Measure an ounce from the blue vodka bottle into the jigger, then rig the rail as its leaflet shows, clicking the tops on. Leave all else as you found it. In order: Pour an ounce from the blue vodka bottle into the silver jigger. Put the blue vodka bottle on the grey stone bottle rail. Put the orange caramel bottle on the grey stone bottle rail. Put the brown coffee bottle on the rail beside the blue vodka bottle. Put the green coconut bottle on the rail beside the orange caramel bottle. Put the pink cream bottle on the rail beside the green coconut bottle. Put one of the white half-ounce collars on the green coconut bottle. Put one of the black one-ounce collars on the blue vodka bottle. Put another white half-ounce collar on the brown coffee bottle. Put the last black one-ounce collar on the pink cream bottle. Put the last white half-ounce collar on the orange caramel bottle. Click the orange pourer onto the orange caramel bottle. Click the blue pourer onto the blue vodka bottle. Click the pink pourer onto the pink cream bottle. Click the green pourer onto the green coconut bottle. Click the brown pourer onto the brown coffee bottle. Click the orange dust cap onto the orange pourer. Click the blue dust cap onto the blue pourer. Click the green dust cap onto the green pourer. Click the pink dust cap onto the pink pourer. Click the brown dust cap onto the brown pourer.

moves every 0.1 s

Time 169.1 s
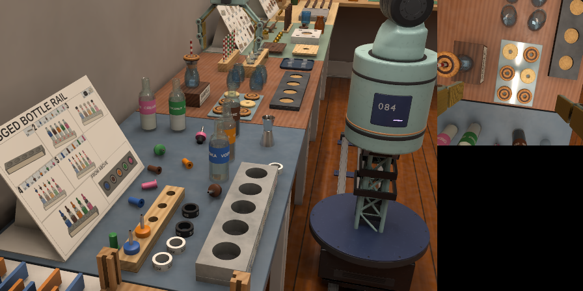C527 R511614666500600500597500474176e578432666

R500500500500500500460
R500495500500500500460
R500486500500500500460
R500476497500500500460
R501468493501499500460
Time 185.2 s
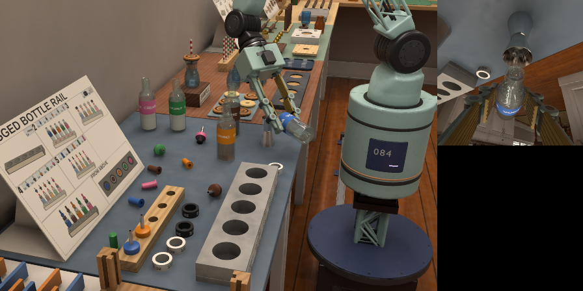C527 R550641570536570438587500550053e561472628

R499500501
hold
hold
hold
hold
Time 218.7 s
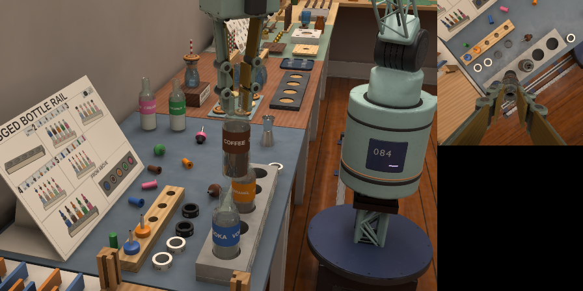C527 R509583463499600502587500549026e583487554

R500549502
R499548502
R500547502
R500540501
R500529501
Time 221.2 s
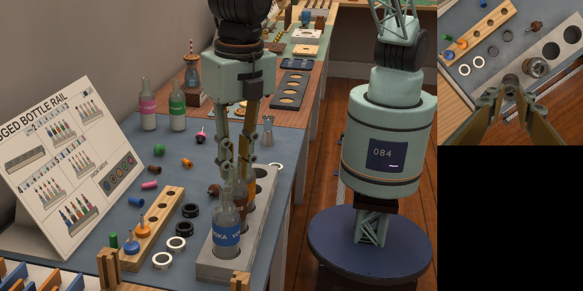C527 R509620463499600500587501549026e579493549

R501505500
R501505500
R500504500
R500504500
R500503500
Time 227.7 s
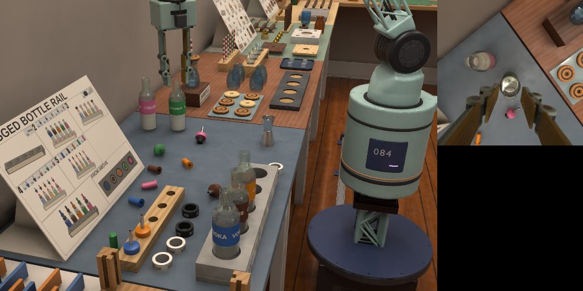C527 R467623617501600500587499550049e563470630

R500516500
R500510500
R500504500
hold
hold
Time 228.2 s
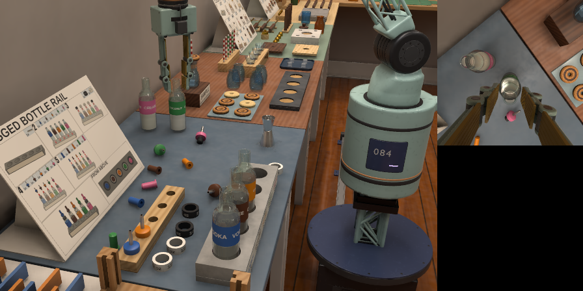C527 R467627617500600500587500550049e561471629

R500500500500500500466
hold
hold
hold
hold
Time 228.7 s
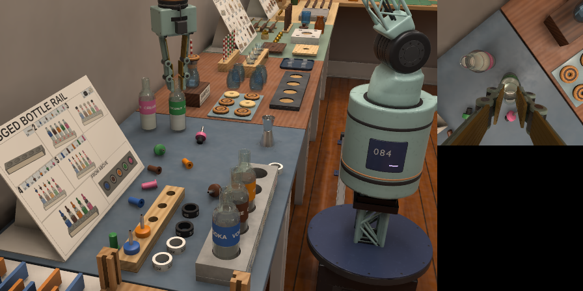C527 R467627617500600500587500550026e561471629

hold
hold
R500495500
R500486500
R503475494
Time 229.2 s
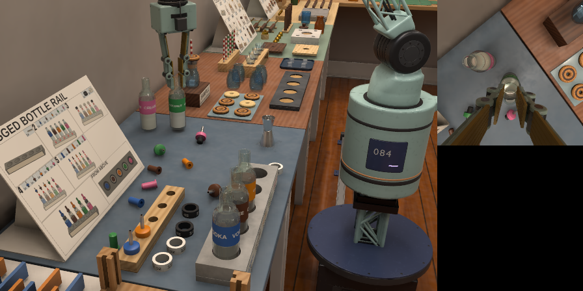C527 R467625617500600500587500550026e562471629

R507467485
R513471472
R517482461
R520494455
R521497454
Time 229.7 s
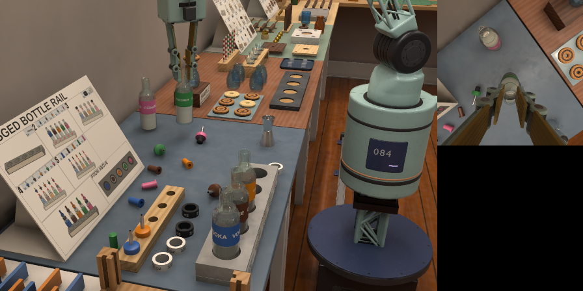C527 R476614599500600501587500549026e572465623

R521496454
R521497454
R521497454
R521497454
R521497454
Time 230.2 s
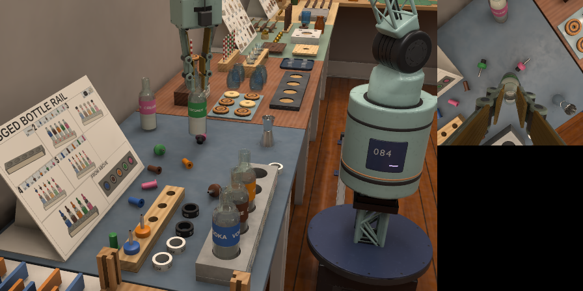C527 R487612574500600501587500549026e578463612

R521497454
R521497454
R522496454
R521497454
R521497454
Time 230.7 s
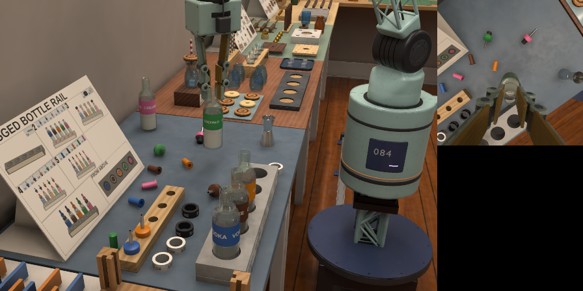C527 R498611549500600501587500549026e584463601

R521497454
R521496454
R521497453
R521498453
R521497454
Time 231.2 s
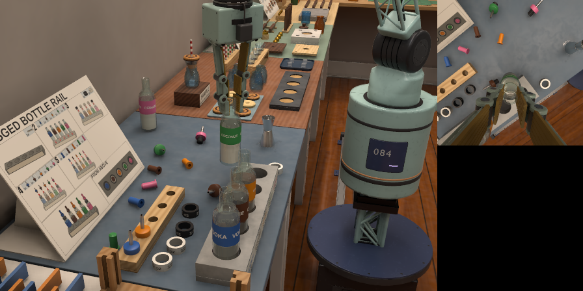C527 R510610525500600502587499550026e588465590

R520497454
R520497454
R520498456
R516503466
R509510479
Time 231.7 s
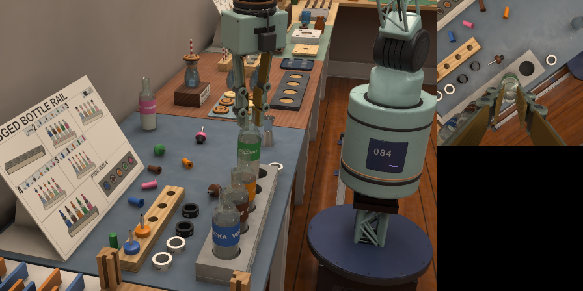C527 R520610503500600502587499550026e591468578

R503510491
R501504498
hold
hold
hold
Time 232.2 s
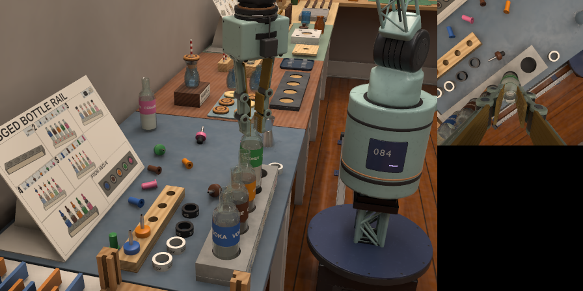C527 R520612502500600500587500550026e591469577

R499501500
R499503500
R500505501
R500505501
R500505501
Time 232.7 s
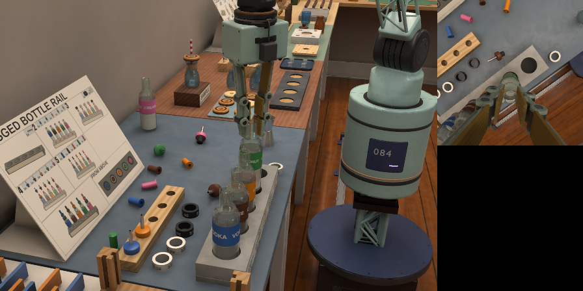C527 R520615502500600500587500550026e590470576

R500505501
R500505500
R500504500
R500504500
R500504500
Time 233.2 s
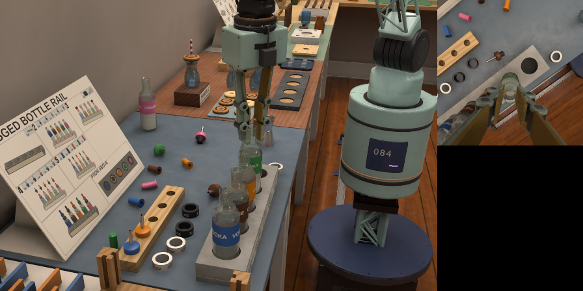C527 R520618503500600500587500550026e589471575

R500505500
R500505500
R500505500
R500504500
R500504500
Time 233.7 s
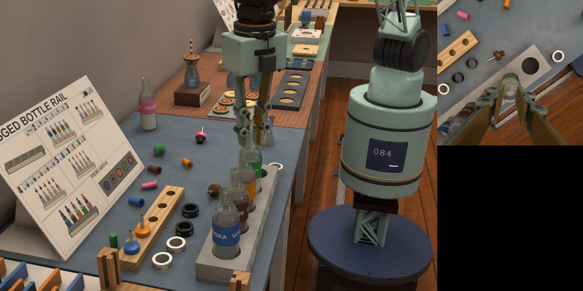C527 R520621502500600500587500550026e588472574

R500505501
R500505501
R500505500
R500505500
R500505500
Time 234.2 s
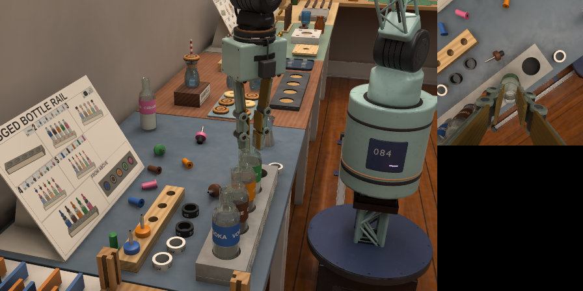C527 R520623503500600500587500550026e587473573

R500503500
R500499500
hold
hold
hold
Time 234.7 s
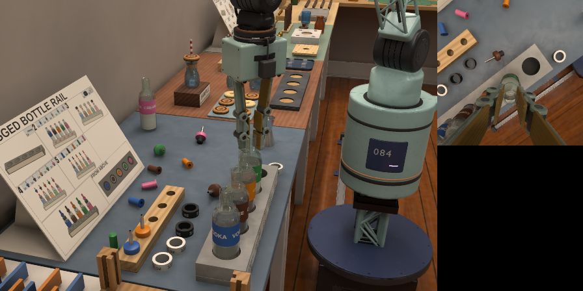C527 R520623503500600500587500550026e587473573

hold
hold
R500500500500500500523
hold
hold
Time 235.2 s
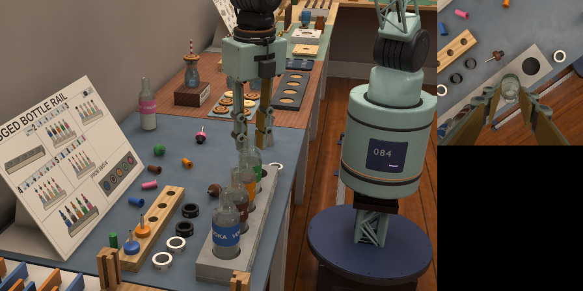C527 R520623503500600500587500550046e587473573

hold
hold
hold
R500496500
R500488500
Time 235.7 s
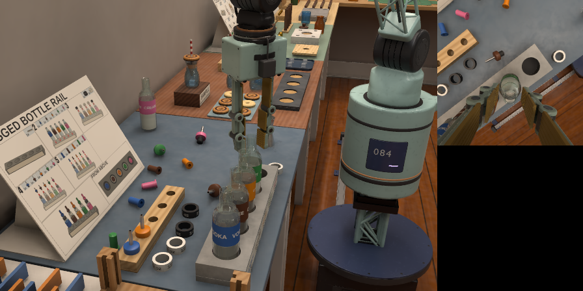C527 R520622503500600500587500550049e587473574

R500477501
R499465502
R494461510
R486467522
R478480533
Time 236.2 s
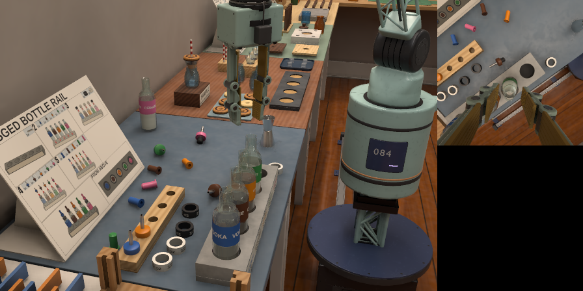C527 R516606509500600500587500550049e591467581

R474492539
R472499541
R472501542
R472501542
R472502542
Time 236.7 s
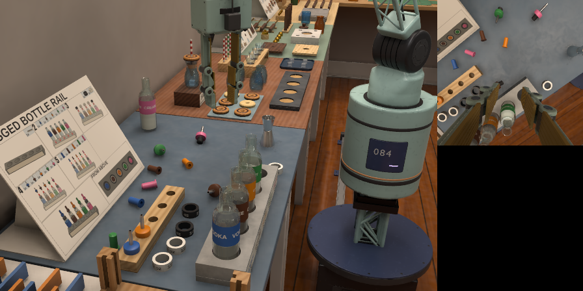C527 R501605531501600499587500550049e586465592

R472502542
R473501542
R472501542
R472501542
R472502542
